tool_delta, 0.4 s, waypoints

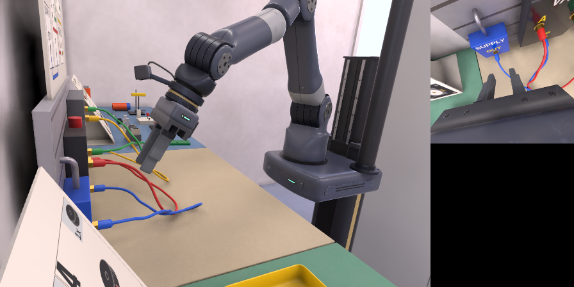R -115 179 479, -46 86 -21, -42 0 91, 32. Base. Camera 1209, 2 27 96, 100 -7 0

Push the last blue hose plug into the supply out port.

R487530413500499500500 B500500500
